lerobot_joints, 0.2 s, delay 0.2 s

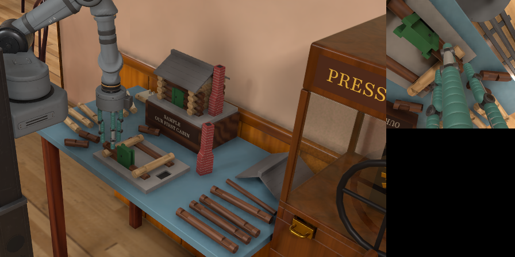R joints -71 113 48 126 -3 7 47, 328 -49 83, -1 1 -100, -100 1 1, 47. Torso joints 863. Base. Camera -585 -1221 997, 65 57 -50, 69 -73 7
{"j1.pos": -70.9, "j2.pos": 113.2, "j3.pos": 47.9, "j4.pos": 126.2, "j5.pos": -3.1, "j6.pos": 7.5, "j7.pos": 47.3, "grip.pos": 37, "t1.pos": 862.6, "forward.pos": 0.0, "left.pos": 0.0, "turn_left.pos": 0.0}

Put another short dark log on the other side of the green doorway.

{"j1.pos": -77.2, "j2.pos": 108.2, "j3.pos": 41.8, "j4.pos": 131.3, "j5.pos": -0.8, "j6.pos": 8.6, "j7.pos": 51.2, "grip.pos": 37, "t1.pos": 862.5, "forward.pos": 0.0, "left.pos": 0.1, "turn_left.pos": 0.0}
